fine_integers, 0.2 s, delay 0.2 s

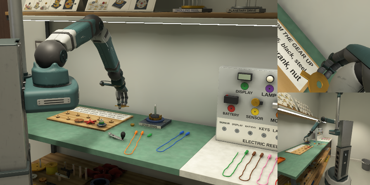R 454 570 924, 2 2 -100, 58 81 2, 42, tips 15 17 124, 24 73 125, 6 74 125. Base. Camera 19 -1325 1462, 26 94 -23, 96 -27 0
45432,56977,92378,9582,29805,314,4156,1519,1670,12431,2393,7283,12518,639,7369,12507,0,0,0

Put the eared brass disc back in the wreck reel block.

55925,52329,95431,11952,28953,310,2715,1538,2327,12360,2330,6987,12496,635,7006,12414,-6,0,-3
